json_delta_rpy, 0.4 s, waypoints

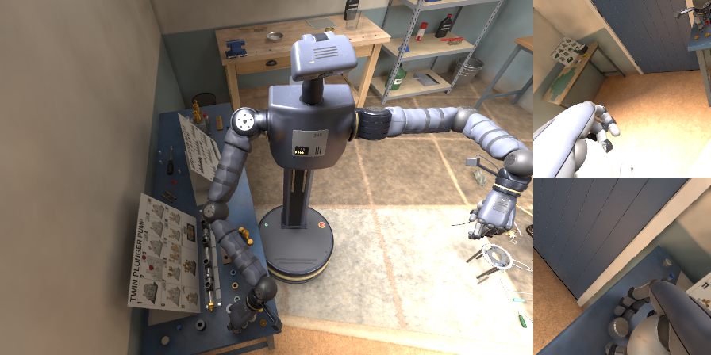R 626 -235 818, 0 0 -100, 51 -86 0, 36, tips 15 21 125, 23 72 126, 6 72 125, -10 41 66, -21 39 60. L 419 460 1154, 0 0 -100, -88 48 0, 23, tips 17 -21 106, 16 -73 108, 6 -44 74, -10 -40 66, -21 -39 60. Base. Camera 797 -115 1860, -63 -4 -77, -2 100 -4

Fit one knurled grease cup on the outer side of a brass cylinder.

{"right": {"position": {"x": 0.0, "y": -0.3, "z": 0.3}, "grip": 0.17, "thumb": {"thumb_x": 1.0, "thumb_y": 16.0, "thumb_z": -1.8}, "index": {"index_x": 0.1, "index_y": -11.4, "index_z": -0.7}, "middle": {"middle_x": 0.0, "middle_y": -9.4, "middle_z": -0.7}, "ring": {"ring_x": 0.0, "ring_y": 0.0, "ring_z": -2.0}, "little": {"little_x": -0.4, "little_y": 0.2, "little_z": -0.4}}, "left": {"position": {"x": -1.0, "y": 0.7, "z": -0.4}, "grip": 0.25, "thumb": {"thumb_x": -0.7, "thumb_y": 0.6, "thumb_z": 0.9}, "index": {"index_x": -0.1, "index_y": 0.5, "index_z": -0.3}, "middle": {"middle_x": 0.0, "middle_y": 0.0, "middle_z": 0.1}, "ring": {"ring_x": 0.0, "ring_y": -0.1, "ring_z": -0.3}, "little": {"little_x": 0.2, "little_y": 0.1, "little_z": 0.0}}, "base": {"forward": 0.1, "left": 0.0, "turn_left": 0.0}}
